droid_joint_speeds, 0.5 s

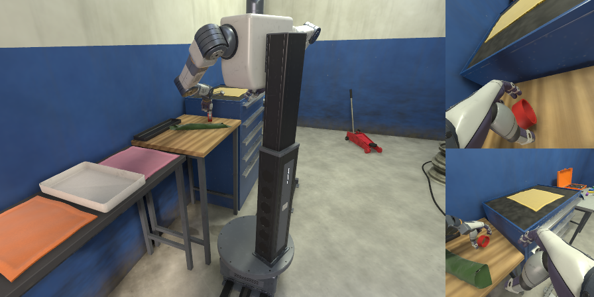R joints -16 100 -48 141 -36 -50 173, 344 -312 1016, 39 51 -77, 80 -60 0, 81, tips 15 -2 125, 24 94 126, 6 95 125, -10 40 66, -22 39 60. L joints 56 -8 -85 51 37 -44 33, 579 -185 883, 0 0 -100, -78 63 0, 81, tips 15 1 124, 24 -95 126, 7 -95 126, -10 -40 66, -21 -39 60. Torso joints 848. Base. Camera -636 848 1343, 66 -63 -41, -70 -72 -3

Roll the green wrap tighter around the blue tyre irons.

[0.00, -0.01, 0.00, 0.00, 0.00, 0.00, -0.01, 0.15, 0.000, 0.000, 0.000, 0.000, 0.000, 0.000, 0.000, 0.000, 0.000, 0.000, 0.000, 0.000, 0.000, 0.000, 0.000, 0.11, 0.32, -0.02, 0.48, 0.16, -0.11, 0.10, 0.14, 0.000, 0.000, 0.000, 0.000, 0.000, 0.000, 0.000, 0.000, 0.000, 0.000, 0.000, 0.000, 0.000, 0.000, 0.000, 0.001, 0.000, 0.000, 0.000]
